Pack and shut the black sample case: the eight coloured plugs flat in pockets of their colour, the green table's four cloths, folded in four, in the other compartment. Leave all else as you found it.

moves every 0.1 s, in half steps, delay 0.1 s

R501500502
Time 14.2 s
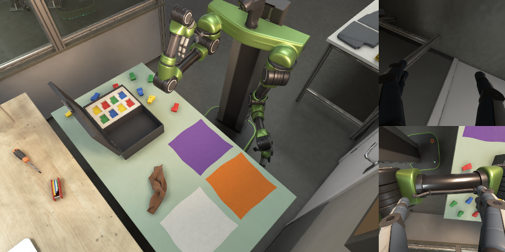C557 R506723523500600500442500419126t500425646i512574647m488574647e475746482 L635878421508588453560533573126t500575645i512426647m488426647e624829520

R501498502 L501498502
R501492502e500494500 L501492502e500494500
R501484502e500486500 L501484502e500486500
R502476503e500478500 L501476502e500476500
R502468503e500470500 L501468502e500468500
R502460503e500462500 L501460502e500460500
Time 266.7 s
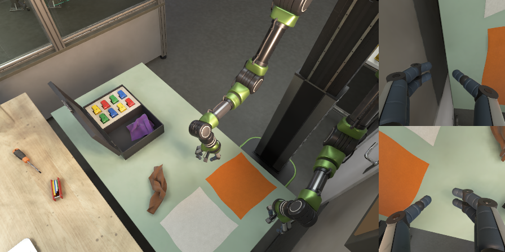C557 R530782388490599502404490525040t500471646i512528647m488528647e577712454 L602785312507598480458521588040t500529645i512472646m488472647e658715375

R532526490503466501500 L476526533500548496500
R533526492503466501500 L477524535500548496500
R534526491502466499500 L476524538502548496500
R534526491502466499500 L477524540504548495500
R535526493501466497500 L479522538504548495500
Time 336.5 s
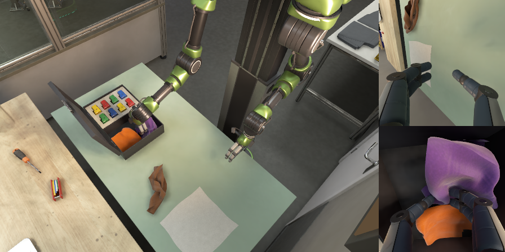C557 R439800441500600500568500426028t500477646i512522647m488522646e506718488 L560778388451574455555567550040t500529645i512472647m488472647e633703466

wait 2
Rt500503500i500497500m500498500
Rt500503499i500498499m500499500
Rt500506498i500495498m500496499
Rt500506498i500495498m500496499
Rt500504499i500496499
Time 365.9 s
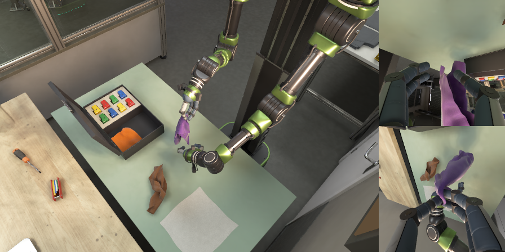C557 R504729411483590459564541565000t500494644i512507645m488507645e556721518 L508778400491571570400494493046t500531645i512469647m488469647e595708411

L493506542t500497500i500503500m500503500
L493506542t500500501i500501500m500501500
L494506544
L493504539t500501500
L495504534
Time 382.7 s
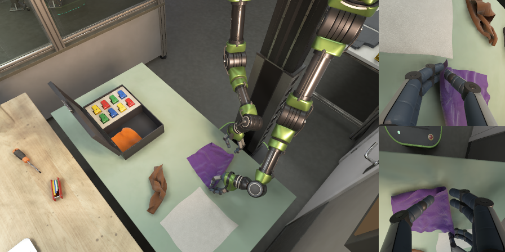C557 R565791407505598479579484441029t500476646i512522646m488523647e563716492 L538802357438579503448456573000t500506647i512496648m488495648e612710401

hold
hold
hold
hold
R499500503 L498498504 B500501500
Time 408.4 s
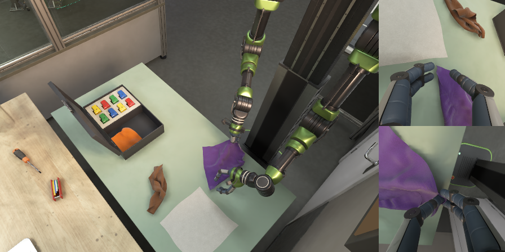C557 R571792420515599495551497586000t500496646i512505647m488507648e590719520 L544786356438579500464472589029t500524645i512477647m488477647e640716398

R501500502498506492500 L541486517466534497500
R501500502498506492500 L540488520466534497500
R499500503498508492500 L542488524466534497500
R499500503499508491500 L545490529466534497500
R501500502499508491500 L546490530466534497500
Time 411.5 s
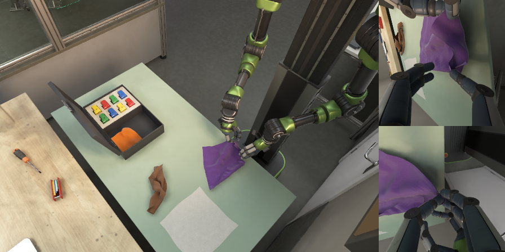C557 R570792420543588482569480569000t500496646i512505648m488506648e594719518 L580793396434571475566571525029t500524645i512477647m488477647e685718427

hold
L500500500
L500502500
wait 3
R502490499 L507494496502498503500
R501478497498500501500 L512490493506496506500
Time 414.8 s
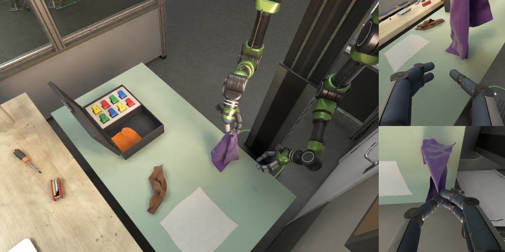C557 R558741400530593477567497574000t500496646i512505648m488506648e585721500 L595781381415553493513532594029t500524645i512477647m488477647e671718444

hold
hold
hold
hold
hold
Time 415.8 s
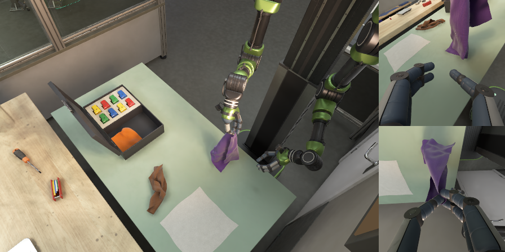C557 R558741400530593477567497574000t500496646i512505648m488506648e585721499 L595781381415553493513532594029t500524645i512477647m488477647e670718444

hold
hold
hold
hold
hold
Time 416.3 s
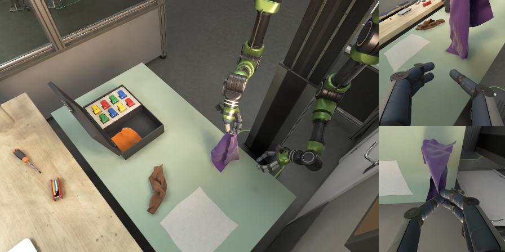C557 R558741400530593477567497574000t500496646i512505648m488506648e585721499 L595781381415553493513532594029t500524645i512477647m488477647e670718444

hold
hold
hold
R497492502500506500500 L499496505503500501500
R493482500500512500500 L496492509505500501500
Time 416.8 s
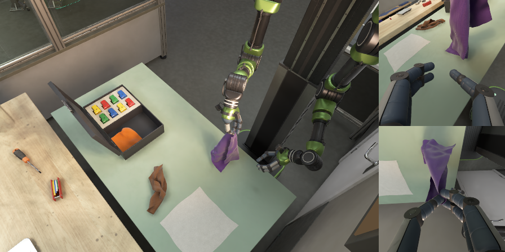C557 R558741400530593477568497574000t500496646i512505648m488506648e585721499 L595781381415553493513532594029t500524645i512477647m488477647e670718444

R487468498500520500500 L491484517508502502500
R482460497500528500500 L490480522509502504500
R479458496500534500500 L487476529512502504500
R476462496500538500500 L487474529513502506500
R478470495500538500500 L487474529513502506500
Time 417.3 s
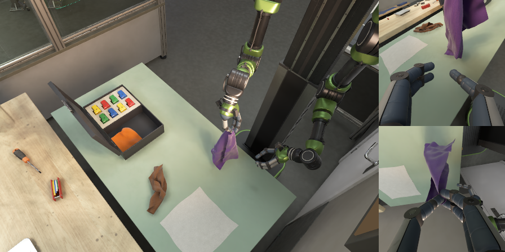C557 R554734399526593472579497562000t500496646i512506648m488506648e584721497 L593778384415552497513526596029t500524645i512477647m488477647e671718444

R481480495500540500500 L489478525512502504500
R483488499501540502500 L488480523511502503500
R485492498501540502500 L490480522511502503500
R485492498501540502500 L490480522509502504500
R485492498498540501500 L492480521509500504500
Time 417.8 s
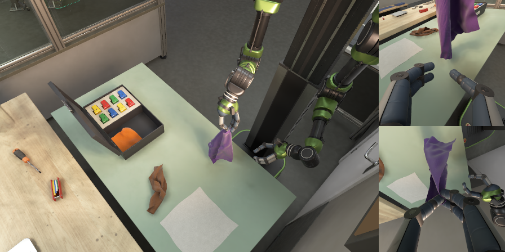C557 R550731398517593467593497537000t500496646i512506648m488506648e583721494 L590774389413550503514518597029t500524645i512477647m488477647e673717444

R485492498500540500500 L489480521509500504500
R485494498500540500500 L489482521509500504500
R486494497500540500500 L490482522510502505500
R486496497500538500500 L490482522510502505500
R486496497500538500500 L490480522511502503500
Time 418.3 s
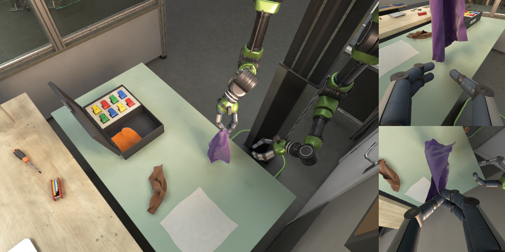C557 R547730397507593463599497510000t500496646i512506648m488506648e583720491 L588770393412547506514512598029t500524645i512477647m488477647e674717445

R485496498501540502500 L490480522511502503500
R487496498501540502500 L492480521511502503500
R487496498501540502500 L492482521509502504500
R489498497500534500500 L493484519508500505500
R492498498500526500500 L493488516507500503500
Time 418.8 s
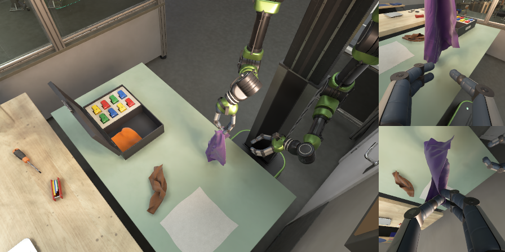C557 R543729396496593463598497483000t500496646i512506648m488506648e582720487 L586766397411545511515505599029t500524645i512477647m488477647e676717445

R496498500500516500500 L496492509
hold
hold
hold
hold
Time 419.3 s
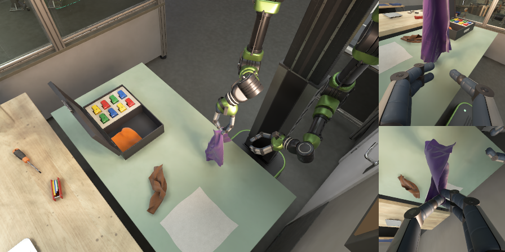C557 R542729396493593463596497474000t500496646i512506648m488506648e582719484 L585765399411544512514503599029t500524645i512477647m488477647e677717445

R501500502
hold
hold
hold
hold
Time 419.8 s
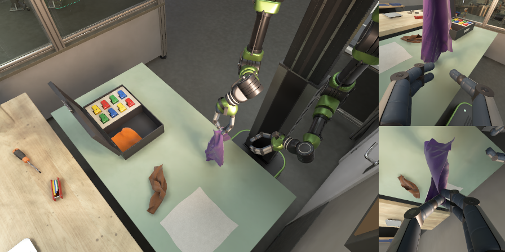C557 R542730396493593464596497474000t500496646i512506648m488506648e582719484 L585765399411544512514503599029t500524645i512477647m488477647e676717445

hold
hold
hold
hold
hold
hold
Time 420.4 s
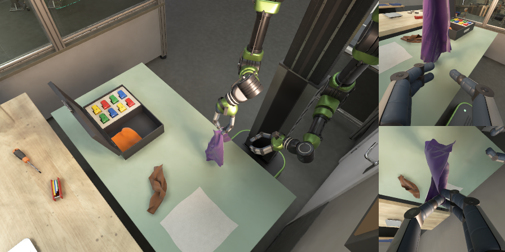C557 R542730396493593464596497474000t500496646i512506648m488506648e582719484 L585765399411544512514503599029t500524645i512477647m488477647e676717445

hold
hold
L500498504
L492498510500498500500
L482496516500494500500
L465494523502490499500
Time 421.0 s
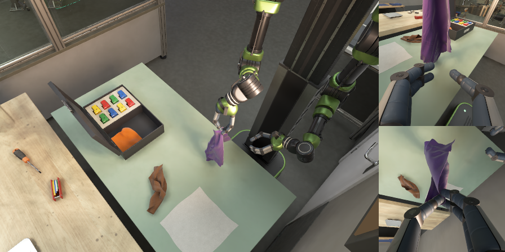C557 R542730396493593464596497474000t500496646i512506648m488506648e582719484 L585765399411544511514503599029t500524645i512477647m488477647e677716445

L455494530502486499500
L445494533502484499500
L442496535502484499500
L441496533503484501500
L439496530504484500500
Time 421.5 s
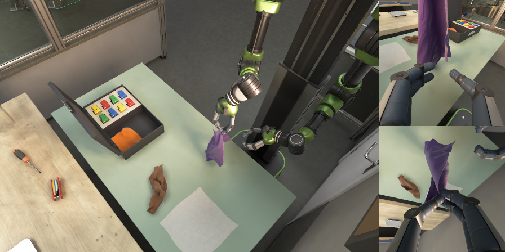C557 R542730396493593464596497474000t500496646i512506648m488506648e582719484 L574764405411545503504502600029t500524645i512477647m488477647e684716443

L438500526503486501500
L436504522502488499500
L438516514
L440522506
L451526499
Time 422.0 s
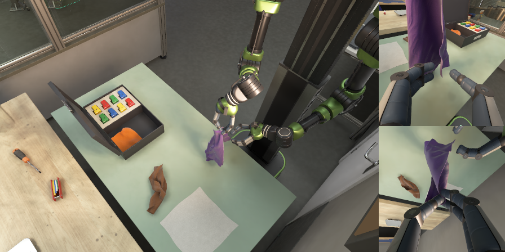C557 R542730396493593464596497474000t500496646i512506648m488506648e582719484 L562765409411545496496500600029t500524645i512477647m488477647e685717435

L461520498
L477512497
hold
hold
hold
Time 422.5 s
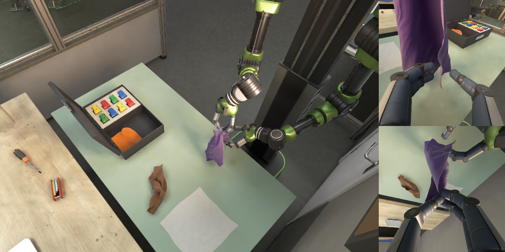C557 R542730396493593464596497474000t500496646i512506648m488506648e582719484 L555769408411545496496500600029t500524645i512477647m488477647e680719430

hold
L501500502
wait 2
Lt500498500i500501500m500501500
Lt500495499i500504499m500504499
Lt500499500i500501500m500501500
Lt500496499i500504499m500504499
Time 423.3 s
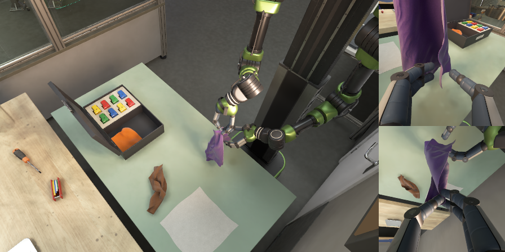C557 R542730396493593464596497474000t500496646i512506648m488506648e582719484 L555769408411545496496500600026t500522645i512478646m488478646e680719430

Lt500499500i500501500m500501500
Lt500496499i500503499m500503499
Lt500497501i500504501m500504501
Lt500500501i500500501m500500501
Lt500497499i500502499m500502499
Lt500499500i500501500m500501500
Lt500496499i500504499m500504499
Lt500497501i500503501m500503501
Lt500496501i500504501m500504501
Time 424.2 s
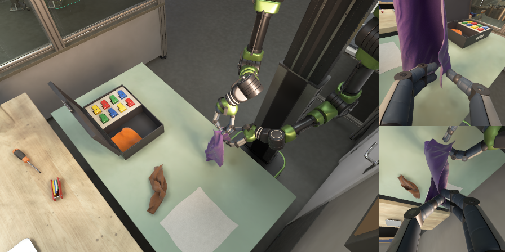C557 R542730396493593464596497474000t500496646i512506648m488506648e582719484 L555769408411545496496500600015t500516645i512484646m488484646e680719430

Lt500497501i500504501m500504501
Lt500495500i500505500m500505500
Lt500494500i500506500m500506500
Lt500494500i500506500m500506500
Li500506500m500506500
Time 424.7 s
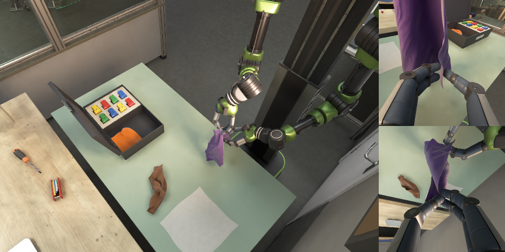C557 R542730396493593464596497474000t500496646i512506648m488506648e582719484 L555769408411545496496500600000t500508646i512491647m488491647e680719430

Lt500496498i500504498m500504498
Lt500492496i500506497m500507497
Lt500491496i500507497m500507497
hold
hold
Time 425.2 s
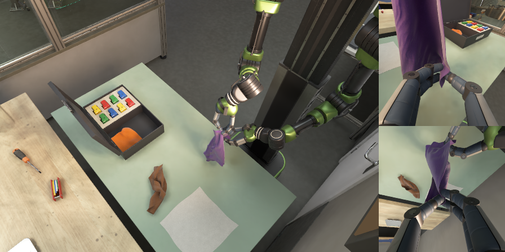C557 R542730396493593464596497474000t500496646i512506648m488506648e582719484 L555769408411545496496500600000t500506645i512495646m488494647e680719430

hold
hold
hold
hold
hold
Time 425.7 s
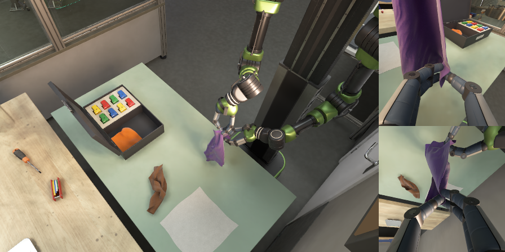C557 R542730396493593464596497474000t500496646i512506648m488506648e582719484 L555769408411545496496500600000t500506645i512495647m488494647e680719430

hold
hold
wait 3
R497496507495506499500 L507496496495502499500
R490496511490512495500 L514492489489506497500
R484494519483522491500 L524486481480510494500
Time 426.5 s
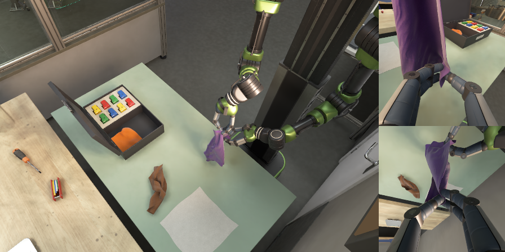C557 R542729396493593463596497473000t500496646i512506648m488506648e582719484 L555769408411545496496501600000t500506645i512495647m488494647e680719430

R478496525478530490500 L530482472473512493500
R477496528474534488500 L531476467467514492500
R478498530474536488500 L531474467466514490500
R480500529473536486500 L529470466465514488500
R483502526474536488500 L527470467466514490500
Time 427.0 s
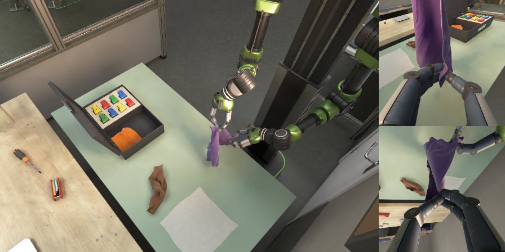C557 R537729400490586450587483455000t500496646i512506648m488506648e583720492 L561765402413549495506521598000t500506645i512495647m488494647e681718433

R486504523475536485500 L522470470467514492500
R491504520477536481500 L519472474472512492500
R493504519478536478500 L514474477474510492500
R496504516479536477500 L511476479475510494500
R498504515479536477500 L509476480475510494500
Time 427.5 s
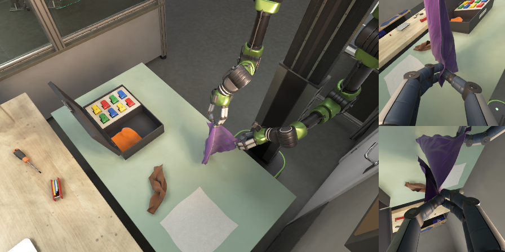C557 R535729404487579440573466440000t500496646i512506648m488506648e584721497 L565760396415552492515539591000t500506645i512495647m488494647e680718434

R498502515479536477500 L509476483475510494500
R499504514479536477500 L509476483477510493500
R499504514479536477500 L510476485477510493500
R501506513479536477500 L509476483477510493500
R502506515479536477500 L506474482475510494500
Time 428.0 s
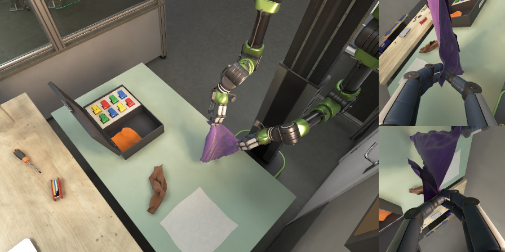C557 R534730406482572432549447431000t500496646i512506648m488506648e586721500 L567755392417554489524552582000t500506645i512495647m488494647e679718434

R502506515480534475500 L506474482477510493500
R502506515480534475500 L506472482478508495500
R504508514481532472500 L504472484478508495500
R504510514482532471500 L504472484478508495500
R506510513483530468500 L502472485478510495500
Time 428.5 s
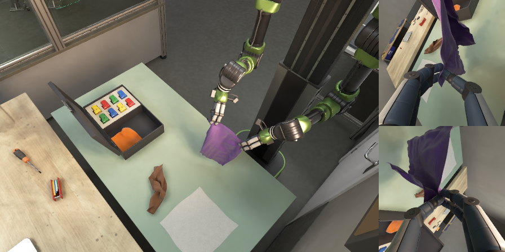C557 R534732409476565427518430431000t500496646i512506648m488506648e588721505 L568750388418556485532565569000t500506645i512495647m488494647e678719432

R506510513483530468500 L502472485480510494500
R507510512483530468500 L501472486480508494500
R507512512483530468500 L500470484480508494500
R507512512483530468500 L498470485478508495500
R509512511483530468500 L498468485478508495500
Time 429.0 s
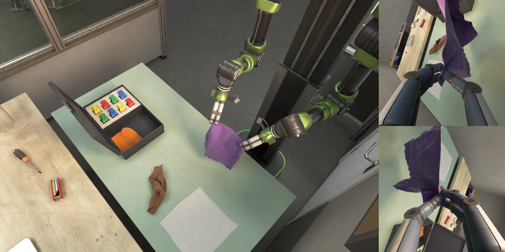C557 R535734411475562425490422439000t500496646i512506648m488506648e590721507 L568745385420557483538572559000t500506645i512495647m488494647e676719430

R512512512483530468500 L497468488478510495500
R513512511483530468500 L497468488481508495500
R511510510484526474500 L497474490484508496500
R509508506488520479500 L498478492486506497500
R508506505492512486500
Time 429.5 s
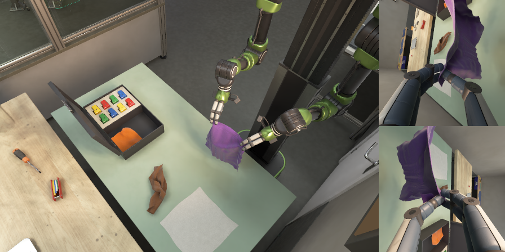C557 R536736413472558424461421453000t500496646i512506648m488505648e593720511 L567739382420557480544578545000t500506645i512495647m488494647e673720428

hold
L500498500
hold
R501498502
hold
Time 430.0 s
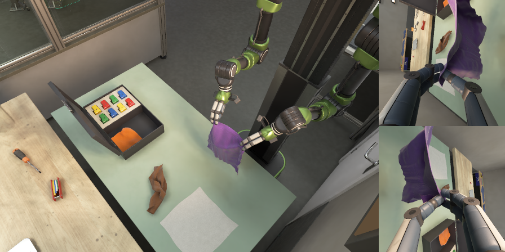C557 R537737413471557423454422458000t500496646i512506648m488505648e595720513 L566737381421557479546579542000t500506645i512495647m488494647e672720427

hold
hold
hold
hold
hold
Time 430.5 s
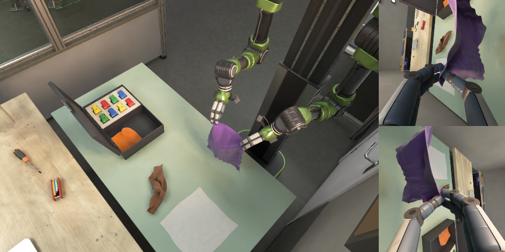C557 R537737413471557423454422458000t500496646i512506648m488505648e595720512 L566737381421557479546579542000t500506645i512495647m488494647e672720427

R500498504501502502500t500508497
R499498505502506503500t500507497i500494497m500495497
R498498508506510506500t500506498i500494498m500495498
R495498510507512508500i500494498m500496498
R493498511508514509500t500505498
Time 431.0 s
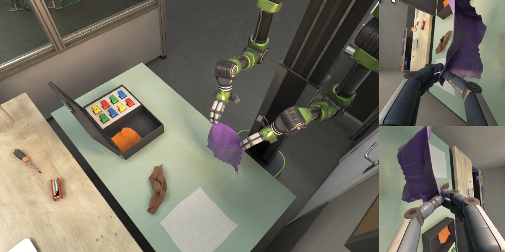C557 R536737413469558425454421459000t500496646i512506648m488506647e595720513 L566737381421557479546579542000t500506645i512495647m488494647e672720427

R493498511508516509500i500494498
R493498511510516508500i500495498
R493498511510516508500
R493498511510516508500
R494500513508516509500
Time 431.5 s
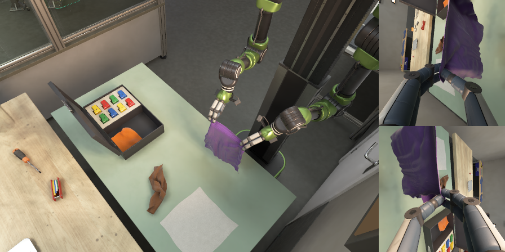C557 R534737416458560432454421458000t500496647i512507648m488506648e594720513 L566737381421557479545579542000t500506645i512495647m488494647e672720427

R493500511507514508500 L503498501
R495500510506510506500
R495498508t500505498
Rm500496499
hold
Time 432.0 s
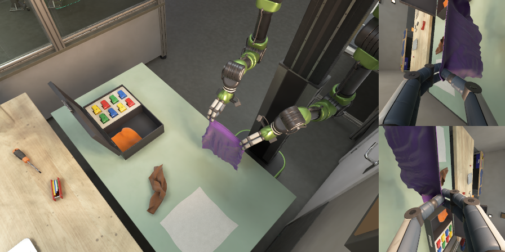C557 R533737417450561439455421458000t500496647i512507648m488506648e593720514 L566737381421557479545579542000t500506645i512494647m488494647e672720427

R499500505500502500500
Rm500496498
hold
hold
hold
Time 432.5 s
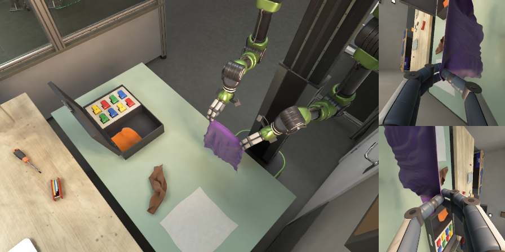C557 R533737417450561439454421458000t500495647i512507648m488506648e593720514 L566737381421557479545579542000t500506645i512494647m488494647e672720427

hold
hold
hold
hold
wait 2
R501498502503496505500
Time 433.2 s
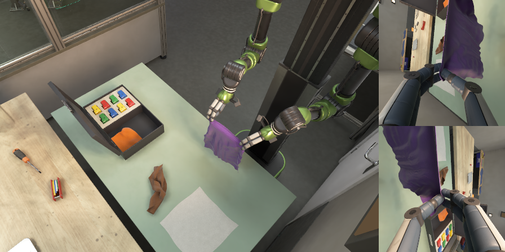C557 R533737417450561439454421458000t500495647i512507648m488507648e593720514 L566737381421557479545579542000t500506645i512494647m488494647e672720427

R501498502508492509500t500508496i500492496m500494497
R503498501515484517500t500509496m500493497
R504500500518480522500
R503500498520476525500
R505498497521474527500
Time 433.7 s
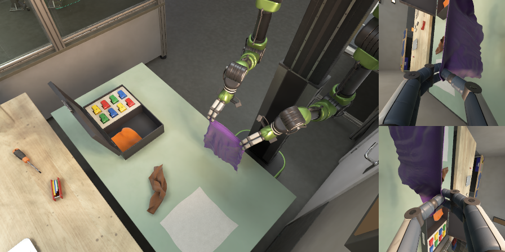C557 R533737417449561440465421449000t500496647i512507648m488507648e592720513 L566737381421557479545579542000t500506645i512494647m488494647e672720427

R505498497523474526500
R505498497523474526500
R505500497519478524500
R504500500516482518500
R504500500509488511500
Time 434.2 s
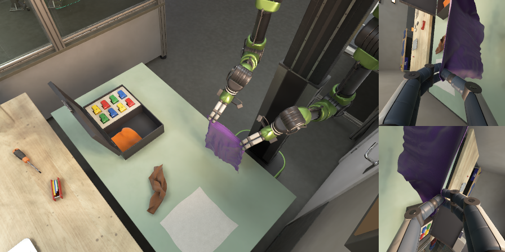C557 R534737416449561440489426434000t500496647i512507648m488507648e591720513 L566737381421557479545579542000t500506645i512494647m488494647e672720427

R504498502
Ri500492497
hold
hold
R505506504 L505506504
R508514505 L509514506
